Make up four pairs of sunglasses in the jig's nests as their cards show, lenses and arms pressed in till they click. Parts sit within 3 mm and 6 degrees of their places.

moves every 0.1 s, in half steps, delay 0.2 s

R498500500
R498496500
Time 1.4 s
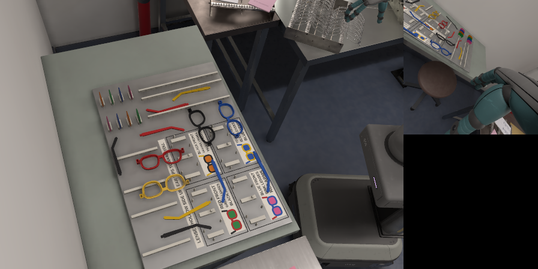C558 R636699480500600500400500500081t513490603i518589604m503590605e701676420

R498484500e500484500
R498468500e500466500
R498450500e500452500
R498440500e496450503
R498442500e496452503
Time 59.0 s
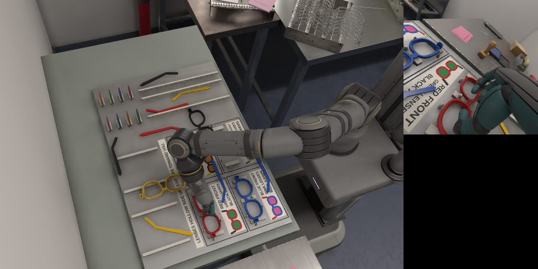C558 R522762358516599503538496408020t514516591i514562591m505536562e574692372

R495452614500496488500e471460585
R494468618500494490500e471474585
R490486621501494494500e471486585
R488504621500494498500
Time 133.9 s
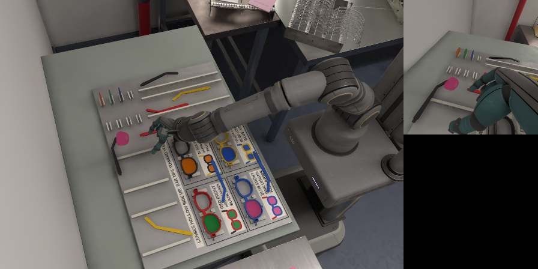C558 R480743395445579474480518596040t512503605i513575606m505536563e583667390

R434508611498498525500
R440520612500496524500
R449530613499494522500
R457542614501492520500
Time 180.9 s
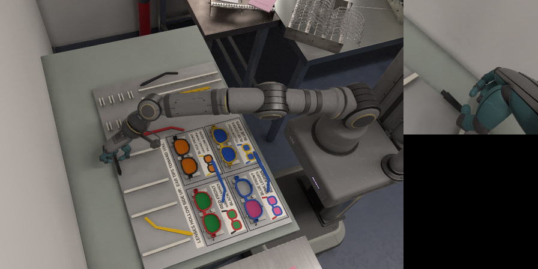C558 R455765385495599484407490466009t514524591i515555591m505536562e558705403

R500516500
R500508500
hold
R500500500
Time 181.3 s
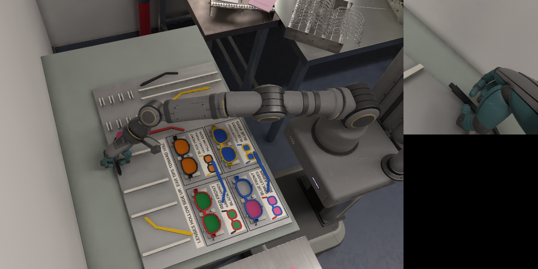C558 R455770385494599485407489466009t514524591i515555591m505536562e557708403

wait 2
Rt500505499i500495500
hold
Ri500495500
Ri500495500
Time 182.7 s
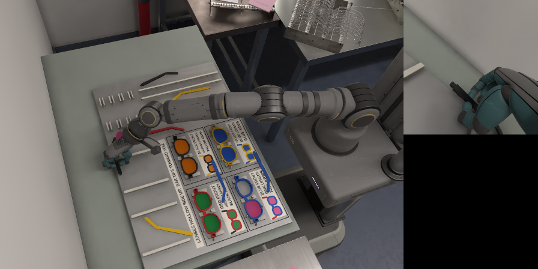C558 R455771385494599484407489466002t515528590i516547591m505536560e557708403

R489468492t500503499m500500498
R487468492m500501498
R491476493
hold
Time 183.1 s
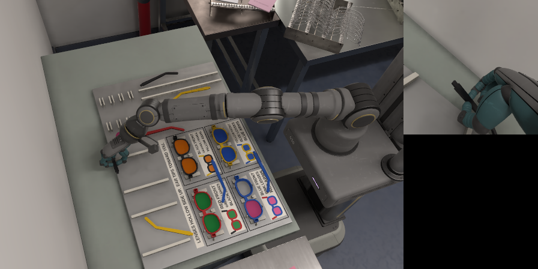C558 R453766383494599485407489466001t515528590i516547591m505537557e557713405

hold
hold
R506484497502510500500
R513466494504522497500
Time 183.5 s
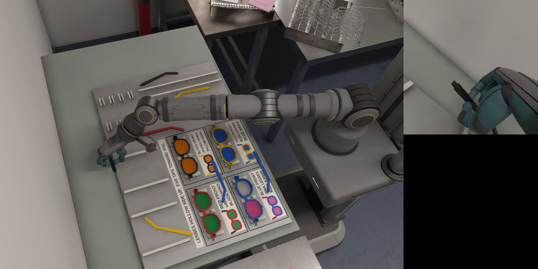C558 R452763382494599485407489466002t515528590i516547591m505537556e557716406

R525438490508536497500
R529426493511548494500
R531426493511554494500
R531440493511556494500
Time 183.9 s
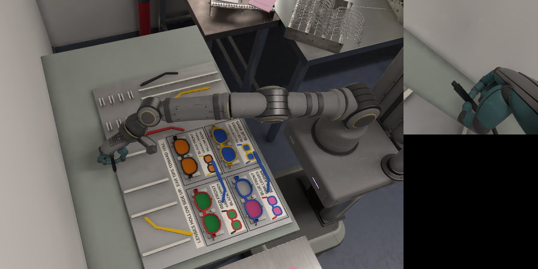C558 R455757381493599488402491480002t515528590i516547591m505537556e561697394

R531464491511556494500
R529490491513556494500
R529522491513556494500e519548436
R529548491514556496500e510560448
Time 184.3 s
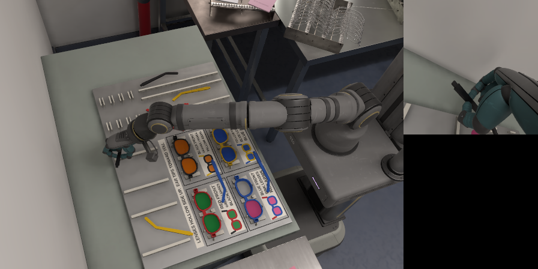C558 R460747380494600496401495510002t515528590i516547591m505537556e567692384

R529576490514554496500e502576463
R527590492512552496500
R523584494509544495500
R517564495508536497500
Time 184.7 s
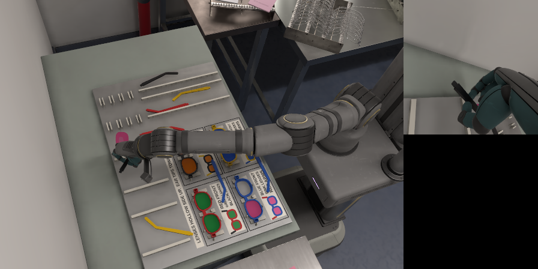C558 R465755379498600505410496543002t515528590i516547591m505537556e569702375

R512536498506522497500
hold
hold
hold
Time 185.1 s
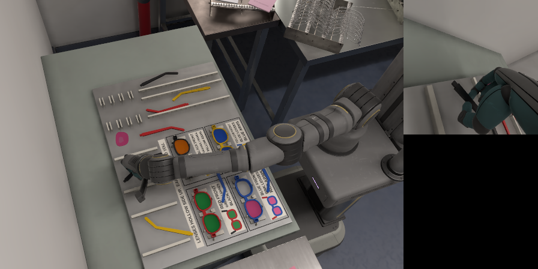C558 R469768378502599511423495564002t515528590i516547591m505537556e566714377

hold
hold
R500510502
R498522502502502500500
R498528502
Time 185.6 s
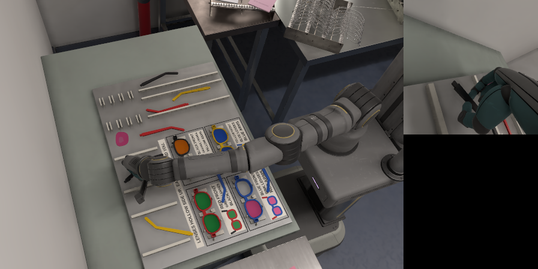C558 R469768378502599511423495564002t515528590i516547591m505537556e566714377

R498522502
R500514500
R500510502
R500506502
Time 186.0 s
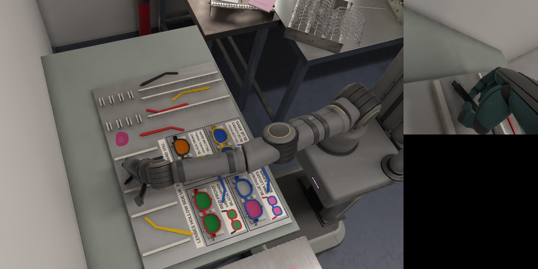C558 R469772378503599512424494564002t515528590i516547591m505537556e565718379

hold
hold
Rt500501500i500499500
Rt500499500i500499500
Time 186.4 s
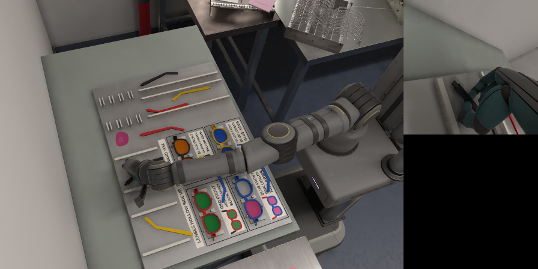C558 R469773378503599512424494564002t515528590i516547591m505537556e565718380

Ri500501500
Rt500498500i500502500
Rt500498500i500503500
Rt500497500i499503500
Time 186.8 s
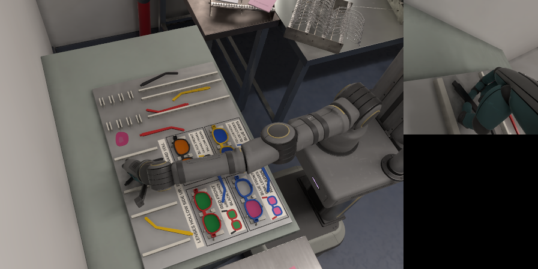C558 R469773378503599512424494564003t515527590i516547591m505537556e565718380

Rt499492501i498510500m500499502
Rt499491501i499508500m500499504
Rt499492501m500500505
Rm500500504
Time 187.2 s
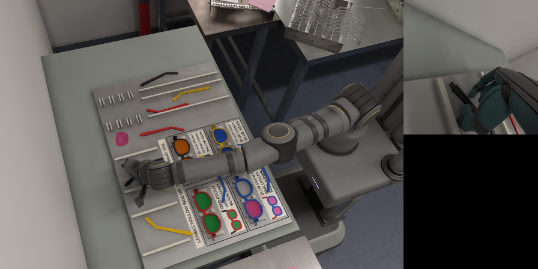C558 R469773378503599512424494565013t514521590i514556591m505537558e565718380

R500494502t500495501
R501480504500498498500
R497466521497492494500m500500501
R491460548492484487500t500499501
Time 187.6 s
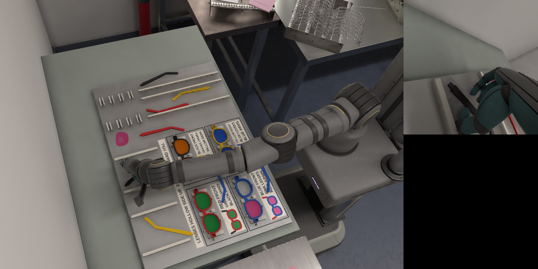C558 R469772378503599512424495564017t514517590i514557591m505536561e565717379

R485464571487476482500t500504500
R483474584485470480500t500505500
R482484582485466482500
R483490575486462486500
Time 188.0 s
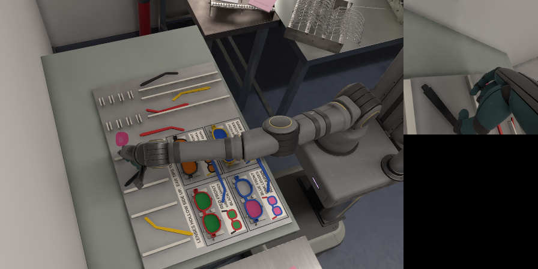C558 R467766389512599506416507554016t514519591i514557591m505536562e563710383

R482496566487460492500
R482498555486458498500t500501500
R481502547488458504500
R479502538489458510500
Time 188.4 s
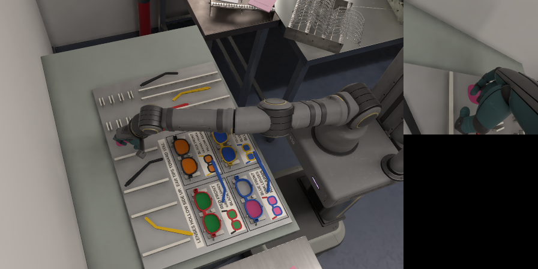C558 R465765400517598502407516534014t514520591i514557591m505536562e560706391

R477502532492458513500
R476502526495460517500
R475498522499462518500
R476490518499468520500e497496521
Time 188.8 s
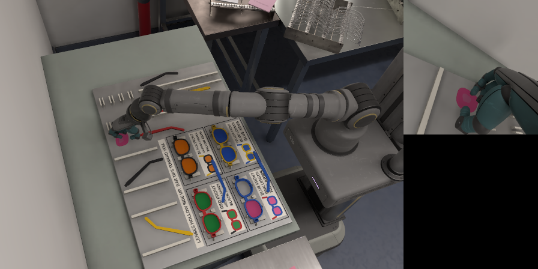C558 R460765407511599499401511507013t514521591i514557591m505536562e559704399

R481488511500476516500e498498514
R489492506
hold
hold
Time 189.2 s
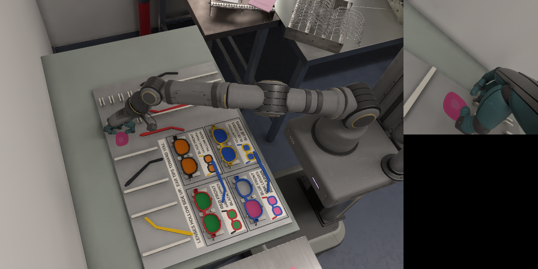C558 R456764410501600500401501488013t514521591i514557591m505536562e558703404

hold
Rt500497500i499503501
Rt499491500i499509500
Rt498489500i499511500
Rt498492500
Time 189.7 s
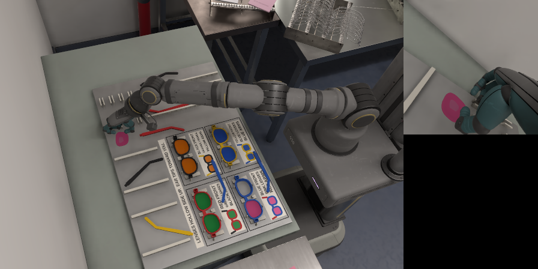C558 R456764410500600500401500487016t514520591i514559592m505537562e558704404

Rt500496500
hold
R500502502
R502520500500498500500
R502538500
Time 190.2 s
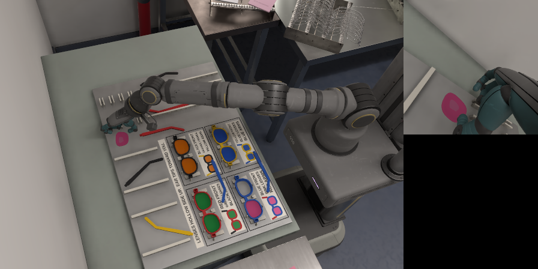C558 R456764410500600500401500487030t513510591i513569591m505537562e558704404

R502542500
R500536500
R500526500
R500518500
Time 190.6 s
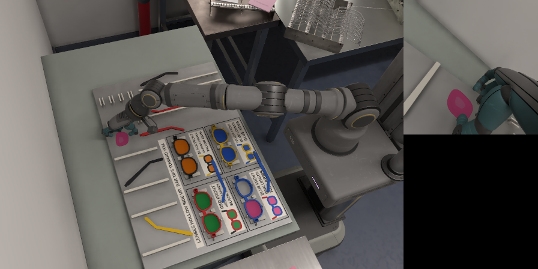C558 R456769410500600501401500487030t513510591i513569591m505537562e557706405

hold
hold
Rt500501499i500497500
R500502500t501507499i501492500
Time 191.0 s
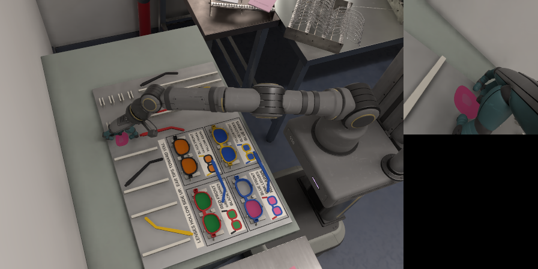C558 R456773410500600500401500487030t513510591i513569591m505537562e557708405

Rt501506500
Ri500495500
Rt500499500i499500500
Rt500499500i500498500m500500499
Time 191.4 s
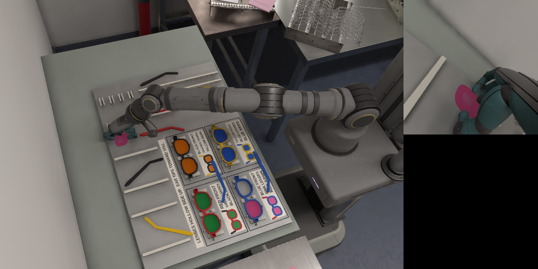C558 R456773409500600500401500487023t513515591i514563591m505537562e557708405

Rm500500498
Rt500501500m500500497
Rt500502500i500497500
Rm500500498
R502500502m500500498
R502492502
R500482500
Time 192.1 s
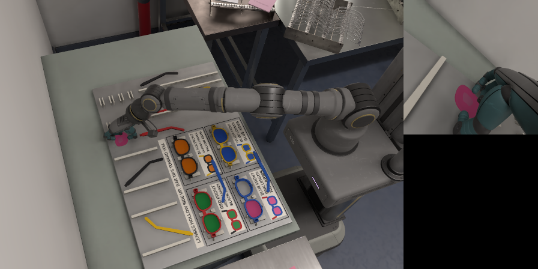C558 R456773410500600500401500487023t513515591i514563591m505537558e557708405

R500470500t500502499i500497499
R500460500
R500458500
R500464500
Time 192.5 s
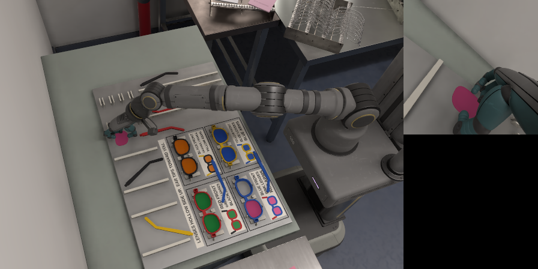C558 R456770410500600501401500487022t513515591i514562591m505537558e557706405

R500478500
hold
hold
R500498502
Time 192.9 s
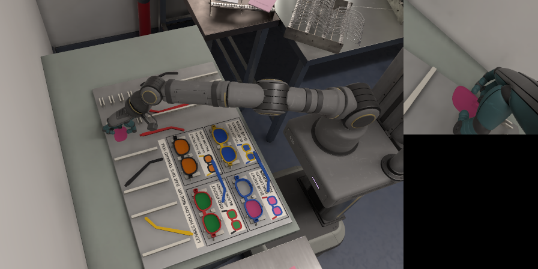C558 R456764410500600500401500487021t514515590i514562591m505537558e558703405

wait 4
R500498500
R500490500
R500480500
R500468500
R500462500
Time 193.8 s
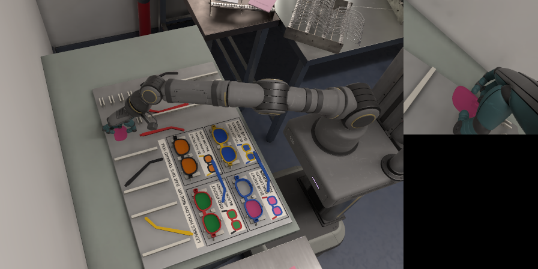C558 R456763410500600500401500487021t514515590i514562591m505537558e558703405

R500470500
R500484500
hold
hold
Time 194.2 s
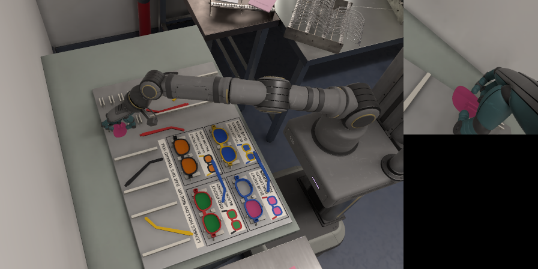C558 R456757410500600500401500487021t514515590i514562591m505537558e559700405

hold
hold
B494506500
B484517500
B474528500
